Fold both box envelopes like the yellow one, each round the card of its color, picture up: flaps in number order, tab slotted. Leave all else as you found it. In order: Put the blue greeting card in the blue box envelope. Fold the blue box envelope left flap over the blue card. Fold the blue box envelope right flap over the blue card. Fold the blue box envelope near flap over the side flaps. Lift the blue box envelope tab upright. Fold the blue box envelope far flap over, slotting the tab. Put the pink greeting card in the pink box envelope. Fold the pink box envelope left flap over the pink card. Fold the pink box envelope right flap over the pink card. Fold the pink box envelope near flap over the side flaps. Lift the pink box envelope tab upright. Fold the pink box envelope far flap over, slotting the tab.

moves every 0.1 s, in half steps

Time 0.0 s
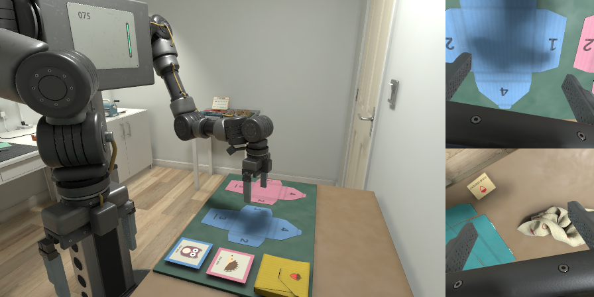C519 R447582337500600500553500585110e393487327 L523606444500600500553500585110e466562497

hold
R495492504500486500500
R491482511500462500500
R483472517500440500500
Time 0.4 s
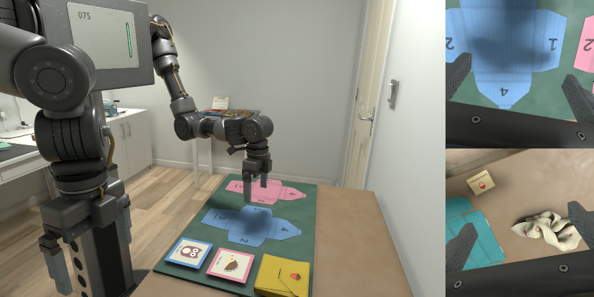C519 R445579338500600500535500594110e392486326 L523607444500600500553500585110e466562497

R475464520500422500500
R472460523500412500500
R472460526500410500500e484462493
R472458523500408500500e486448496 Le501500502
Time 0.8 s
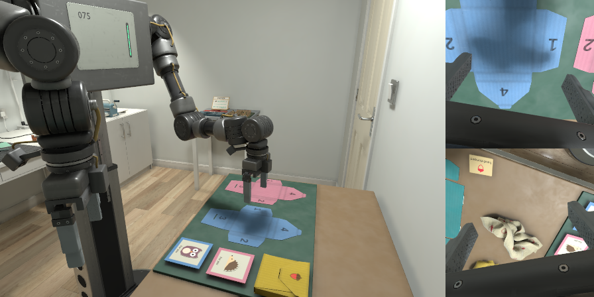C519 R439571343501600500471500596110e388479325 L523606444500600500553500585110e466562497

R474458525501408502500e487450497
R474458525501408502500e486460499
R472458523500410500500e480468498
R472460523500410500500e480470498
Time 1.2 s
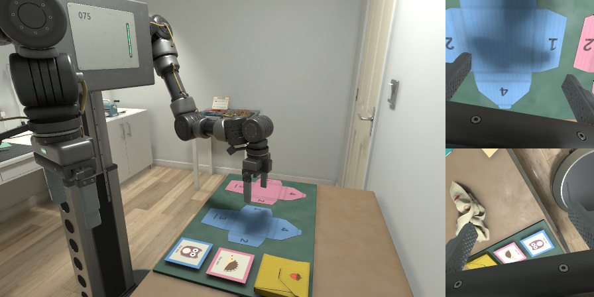C519 R433561349500600500416500554110e384470324 L523607444500600500553500585110e467562497

R474460525501408502500e483468498
R475458523500410500500e487456503
R474458525500410500500e485456504
R472460526501408502500e485464504
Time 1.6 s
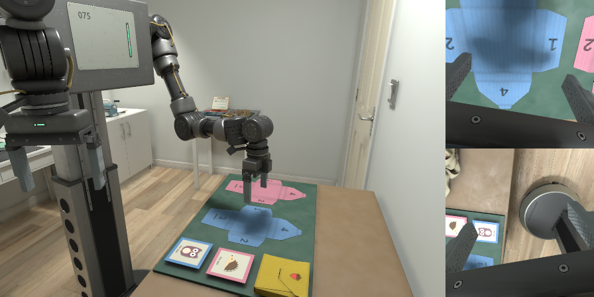C519 R428552354500600500401500488110e380462324 L523607444500600500553500585110e467561497

R472460523500408500500
R474458522500410500500
R472458523500408500500e488460510
R477466522501422502500e489456509
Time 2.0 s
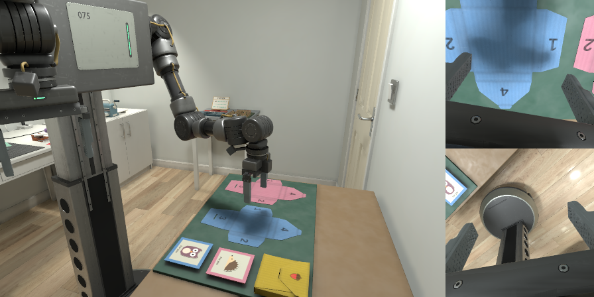C519 R422543359500600500431500428110e376454325 L523606444500600500553500585110e467561497

R484474516500444500500e491472508
R492486509500466500500
R497494503
hold
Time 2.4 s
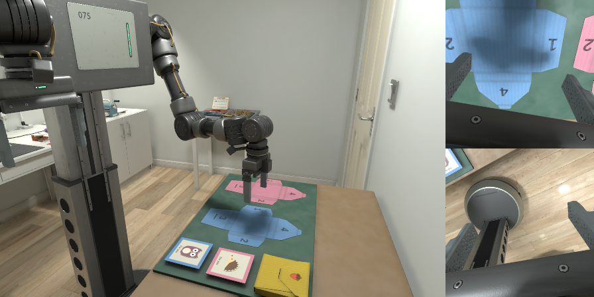C519 R420541361500600500448500415110e375450326 L523606444500600500553500585110e467561497

hold
hold
hold
L503500500497498497500
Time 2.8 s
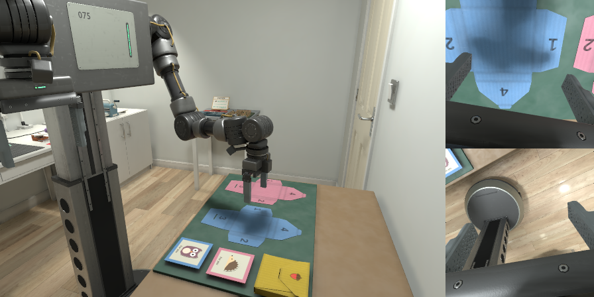C519 R420541360500600500447500415110e375450326 L523606444500600500553500585110e467561497

L509502498496492493500
L513504497494488490500
L517504496490484485500
L522502492489480481500
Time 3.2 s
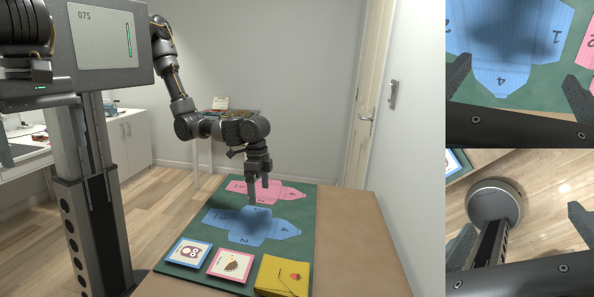C519 R420541360500600500447500415110e375450326 L526607443510599495544500590110e466563499

L526500491484478477500
L528496487478476474500
L530490483473472473500e490514537
L529482476466470471500e492514543
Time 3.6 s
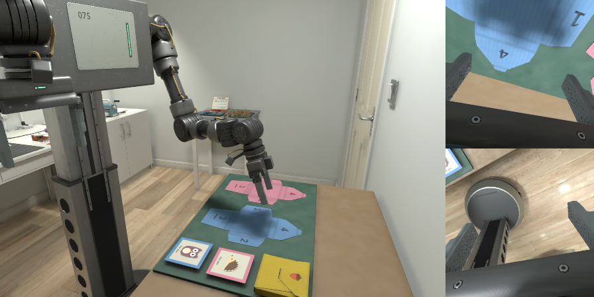C519 R420541360500600500447500415110e375451326 L532606440531593482526510596110e464565506

L526472468460472471500e490512545
L521458459452476470500e492510543
L511440444444482471500e495508544
L495416426439490473500e504504539
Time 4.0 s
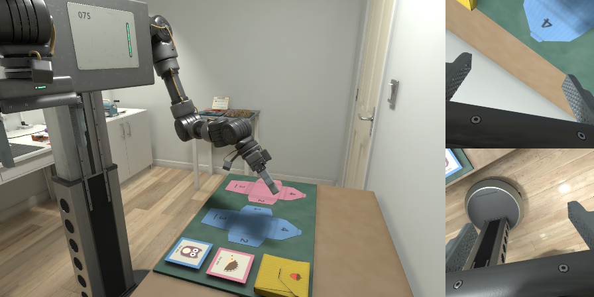C519 R420541360500600500447500415110e375451326 L536595429554572457516541590110e463567515

L479386403431504474500e518498531
L451348369426524473500e540488516
L413308336429550471500e568472491
L380296332445568465500e591454466
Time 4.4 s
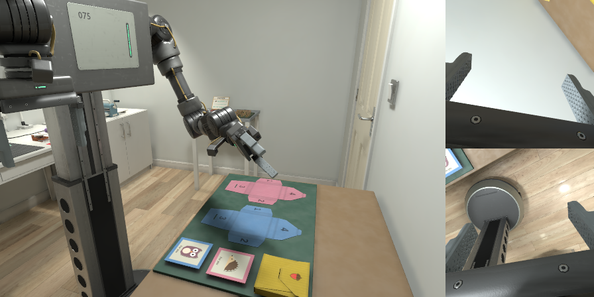C519 R420541361500600500447500415110e375451326 L522559399548528417545573551110e471564518

L368322357465572461500e599440454
L364352387480570460500e599430446
L363382417490566456500e594420447
L362408441497564456500e590410449
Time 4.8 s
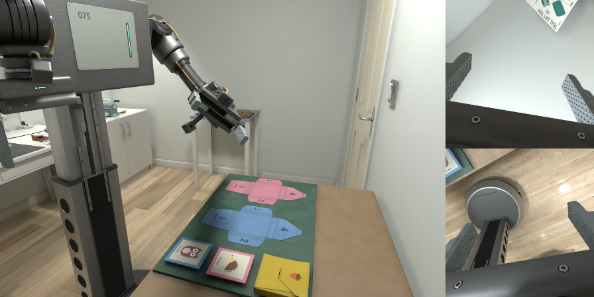C519 R420541360500600500447500415110e375451326 L492530376506507400581559509110e491550507

L368436464504564455500e584402451
L381464485510560455500e578398456
L393486503514558454500e570390460
L412506519521552456500e563386463
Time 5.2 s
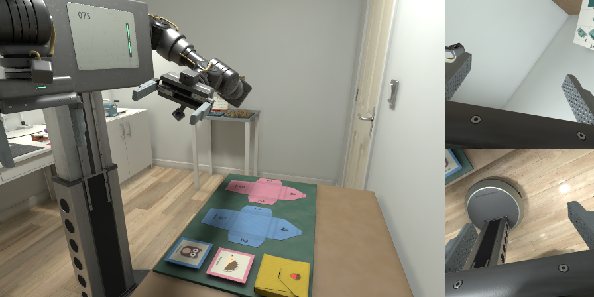C519 R420541360500600500447500415110e375450326 L467523374467519407591531474110e507529497

L436522533525546458500e554384468
L459534545529542457500e545382473
L485540554531536459500e536382478
L509542560535532461500e530382483
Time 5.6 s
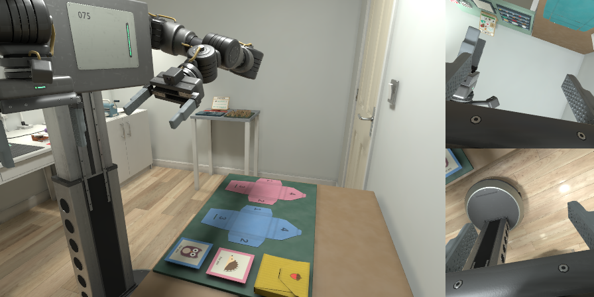C519 R420541360500600500447500415110e375450326 L459531385453550427587513452110e517505492

L528540565536524462500e522388489
L542532566536518465500e514392488
L551526567534514466500e509398498
L559518568534508469500e506406498
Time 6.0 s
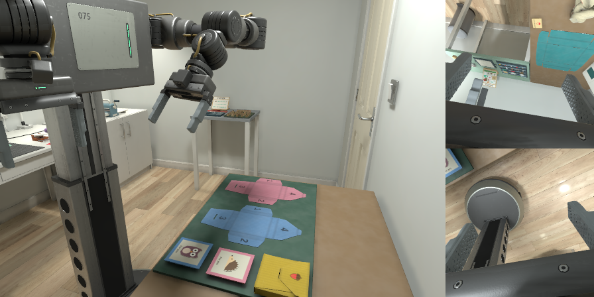C519 R420541360500600500447500415110e375451326 L469538399461577449583505444110e521483491

L562510565531504472500e501414502
L563502560529502476500e497418503
L560498557528500477500e493428501
L556492552525498480500e493438504
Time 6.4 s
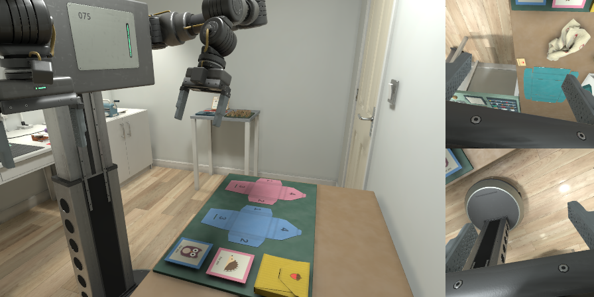C519 R420541360500600500447500415110e375451326 L482538413476591468583502444110e521466492

L547488544520496483500e493446504
L539490538515496487500e493458504
L533490530514498488500
L524492522509498492500
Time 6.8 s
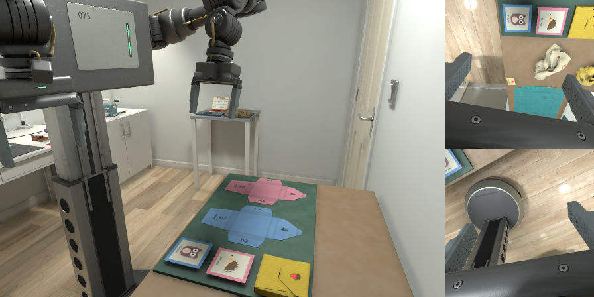C519 R420541360500600500447500415110e375451326 L490536420485596478585501447110e519456493

L513496513505498493500
L505498506
hold
hold
hold
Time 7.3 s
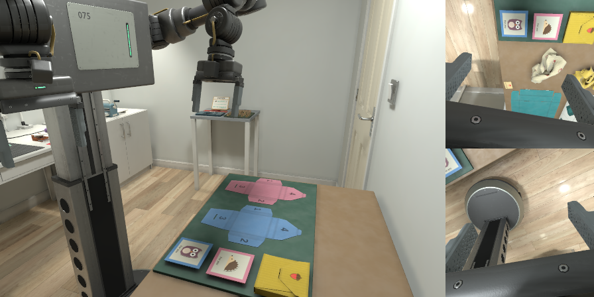C519 R420541360500600500447500415110e375451326 L491536421487597479585500447110e519455493

B500500502
B500500508
B500500517
B500500525
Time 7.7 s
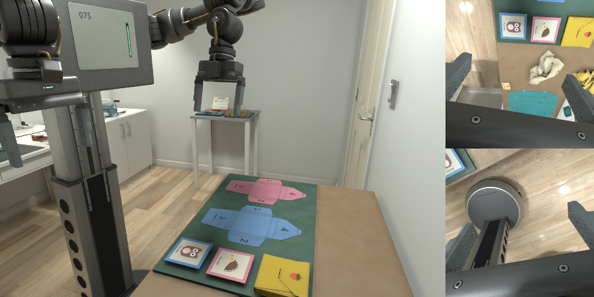C519 R424541361500600500450500413110e378451326 L493536425488597479587500450110e519455496

R503500503 L503500503 B500500532
B500500539
R503500503 L503500503 B500500545
B500500551
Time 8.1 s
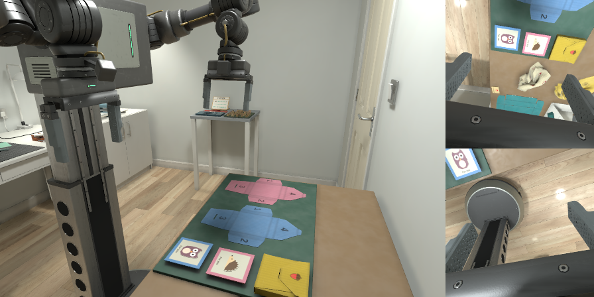C519 R439541368500600500461500408110e397451326 L500536439491597477592500461110e516455512

B500500557
B500500562
R500498503500498500500 L500500503 B500500567
B500500572
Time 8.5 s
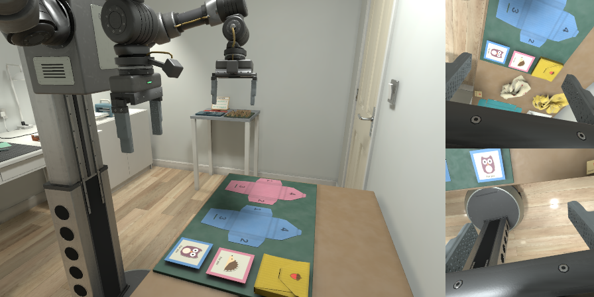C519 R460541381500600500481500402110e425451332 L506536462495597476598500480110e508455536

B500500575
R501500502 B500500578
B500500580
B500500582
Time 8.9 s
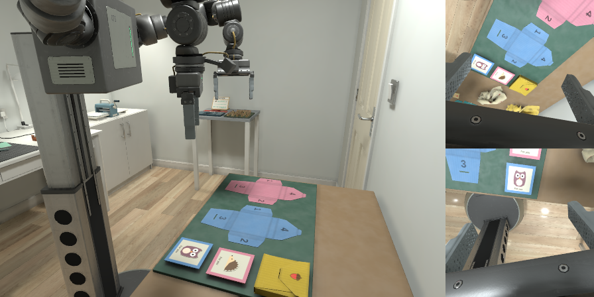C519 R482541402500600500505500400110e459451345 L507536492501597475600500504110e492455564

B500500583
B500500583
B500500582
B500500580
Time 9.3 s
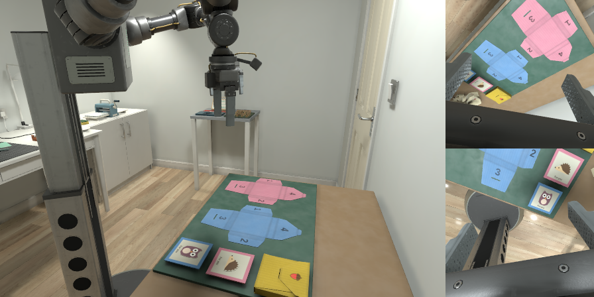C519 R499541429500600500530500404110e491451369 L500536523507597476596500529110e467455588

B500500579
B500500577
B500500572
B500500569
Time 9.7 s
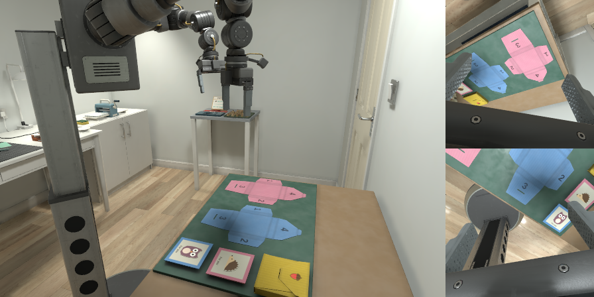C519 R508541457500600500551500414110e514451397 L487536548513597479587500550110e441455604

B500500565
B500500558
B500500553
B500500547
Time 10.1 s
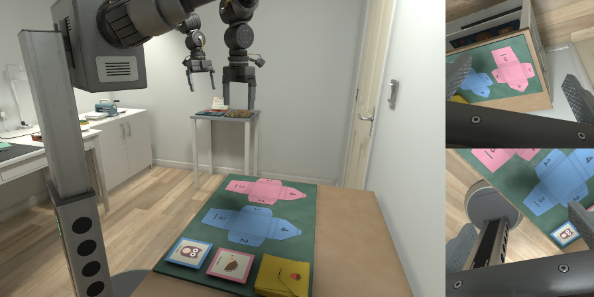C519 R510541478500600500565500424110e527451422 L474536565516597481577500564110e417455613

R499500496 B500500541
B500500533
B500500525
B500500518
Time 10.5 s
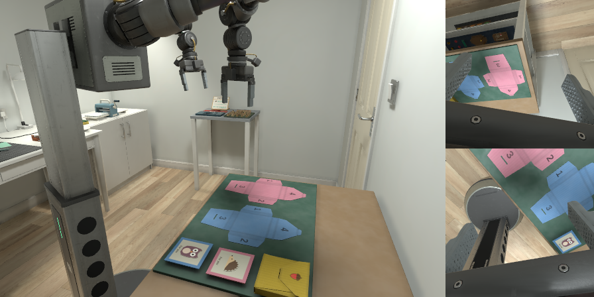C519 R510541490500600500572500430110e533451437 L466536573518597483570500571110e403455615

L502500496 B500500511
R500500497500502500500 B502500504
B510500500
B524500499
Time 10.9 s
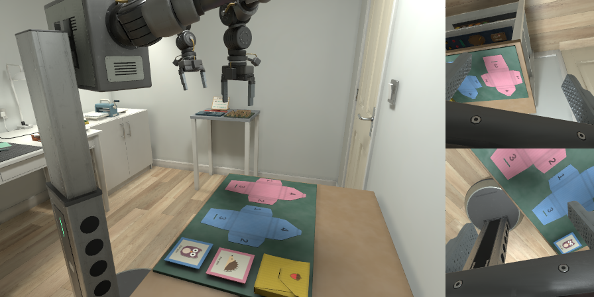C519 R511540492500600500572500431110e535451441 L466535575518597484569499572110e402455617

L505502506498500501500 B538500500
L510506512 B548500500
B554500500
R505502506 B555500500
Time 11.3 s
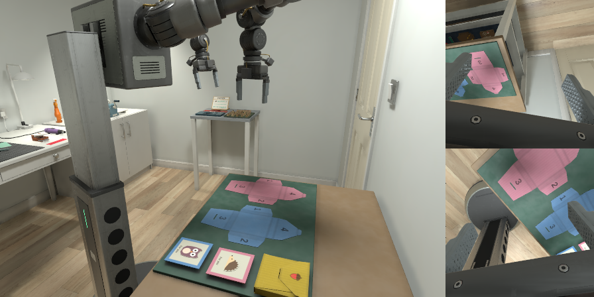C519 R527541509500600500572500431110e548451455 L482536592518597483569500572110e415455631

B551500500
B542500499
B530500500
B516500500
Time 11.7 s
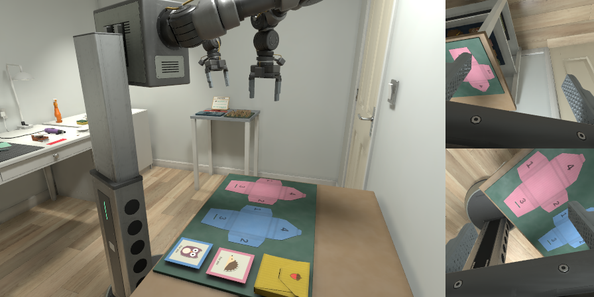C519 R539541521499600500572500431110e562451469 L494536604517597482569501572110e428455644

B504500498
B499500491
B499500482
B500500473
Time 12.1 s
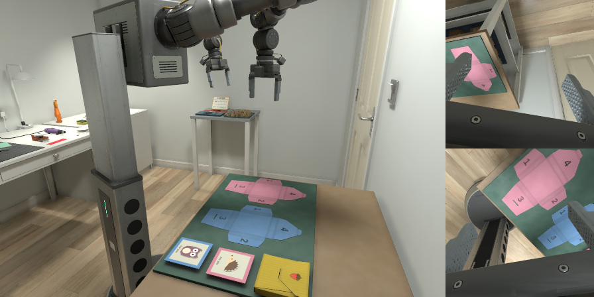C519 R537540516500600500569500428110e561451465 L496536600517597482572500570110e433455645

L507502499 B500500465
R506502501 B500500457
B501500450
R498498494 B500500444
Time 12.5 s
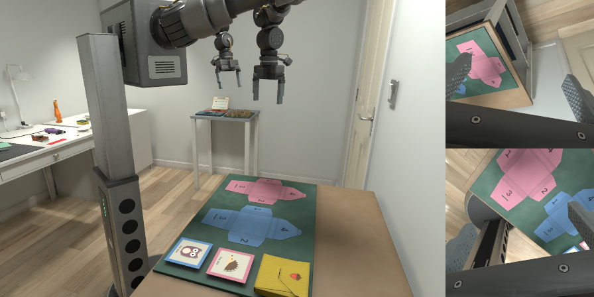C519 R538541499500600500559500419110e554451447 L509536588514597480581500559110e450455641

B500500438
L497498497 B500500432
B500500427
B500500423
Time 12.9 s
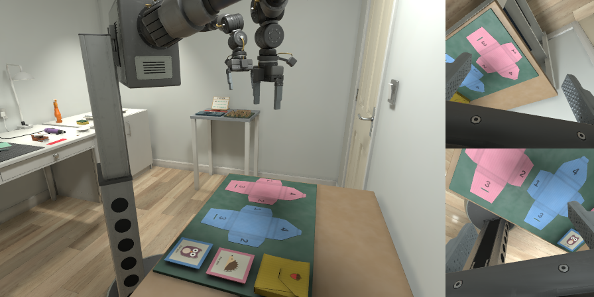C519 R533541473500600500541500409110e538451419 L522536566510597477591500541110e475455631

L502500499 B500500421
R499500498 B500500419
B500500418
B500500417
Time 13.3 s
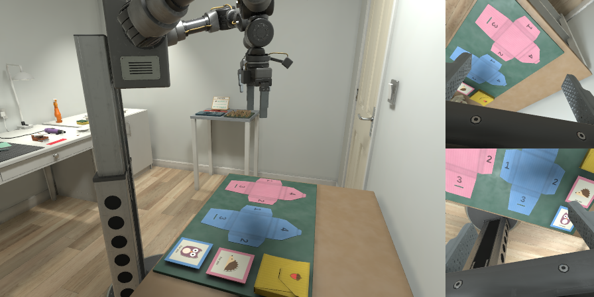C519 R520541444500600500517500401110e512451391 L533536537504597476599500517110e503455612

B500500420
B500500422
B500500424
B500500429
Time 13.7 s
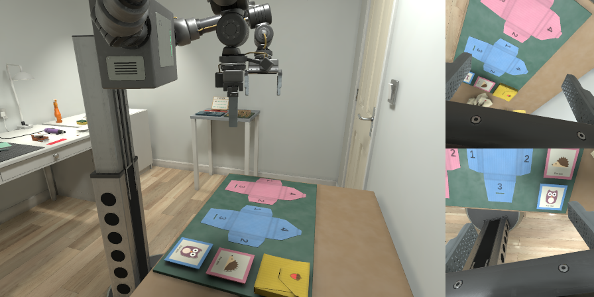C519 R501541421500600500494500400110e481451371 L536536508498597475600500494110e524455587

B500500433
B500500438
B500500445
L500500503 B500500452
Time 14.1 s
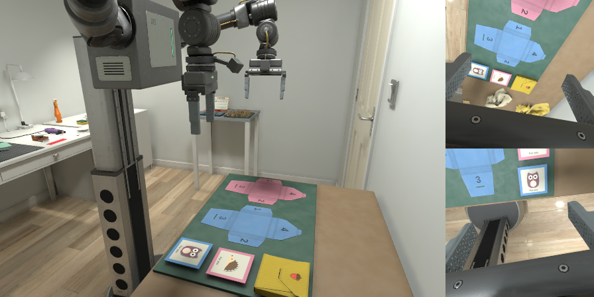C519 R483541406500600500476500403110e453451361 L533536486494597476597500476110e537455565

B500500459
R501498504 B500500467
B500500476
R503500503 B500500485
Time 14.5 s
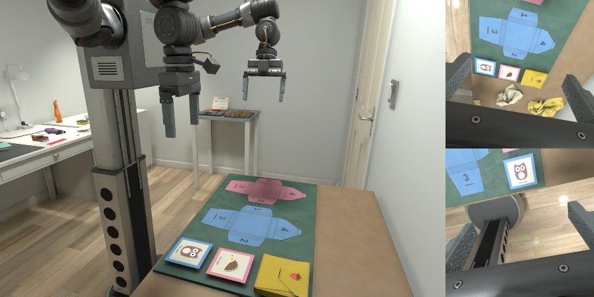C519 R474541400500600500467500406110e438451357 L530536475492597477594500467110e542455552

L501500504 B500500493
hold
hold
hold
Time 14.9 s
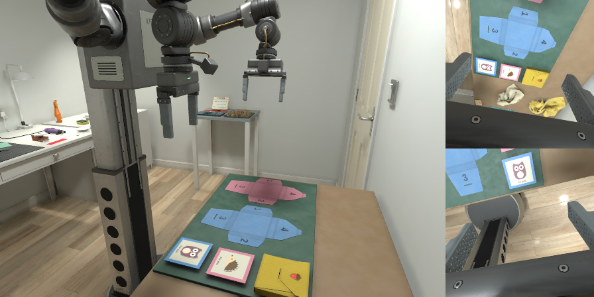C519 R473541400500600500466500406110e436451357 L530536475491597477594500466110e542455550

hold
hold
hold
R500506500e500506500 L500506500e500506500
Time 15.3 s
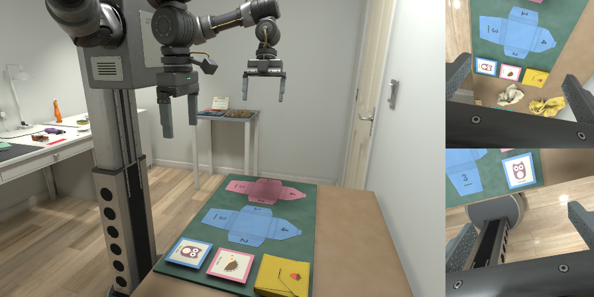C519 R473541400500600500466500406110e436451357 L530536475492597477594500466110e542455551

R501514502e500516500 L501516502e500516500
R501522502e500524500 L501524502e500524500
R500530500e500530500 L500530500e500530500
R500538500e500538500 L500536500e500538500
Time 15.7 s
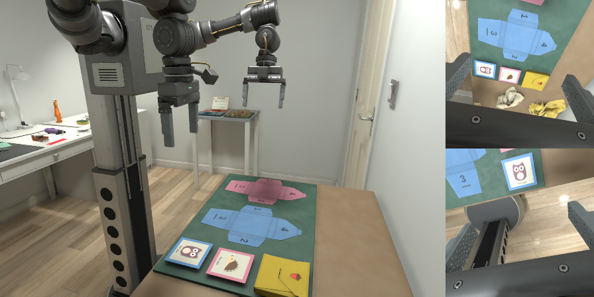C519 R473547400500600500466500406110e436456357 L530542475491597477594500466110e542460551

R500546500e500544500 L500544500e500544500
R500552500e502548499 L500552500e502550499
R500552500e502550499 L500552500e502550499
R500544500e500544500 L500544500e500544500
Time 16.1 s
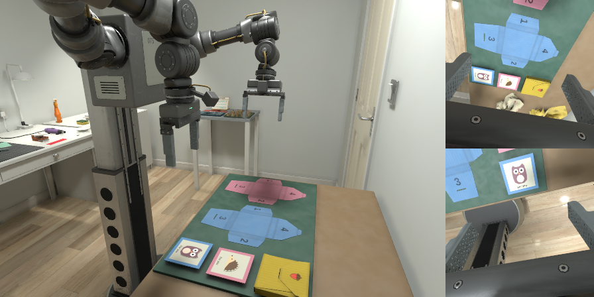C519 R473558400500600500466500406110e437466357 L530553475491597477594500466110e543471550

R500542500e500542500 L500542500e500542500
R498542501e500542500 L498542501e500542500
R498542501e500544500 L498544501e500544500
R500542500e500544500 L500542500e500544500
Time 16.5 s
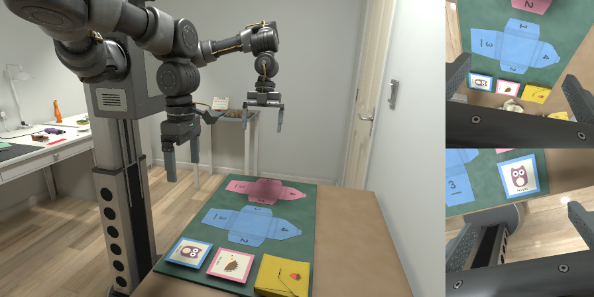C519 R473568400500600500466500406110e437476357 L530563475492597477594500466110e543480550

R500540500e500540500 L500540500e500540500
R500538500e500538500 L500538500e500538500
R500536500e500536500 L500536500e500536500
R498538501e500538500 L498536501e500538500
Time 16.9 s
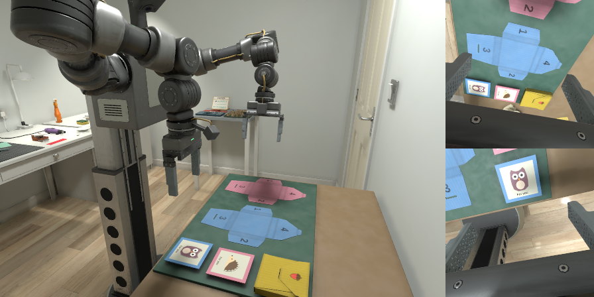C519 R473576400500600500466500406110e437484357 L530571475492597477594500466110e543489550

R498538501e500540500 L498538501e500538500
R500538500e500538500 L500538500e500538500
R500536500e500536500 L500536500e500536500
R500536500e500536500 L500536500e500536500
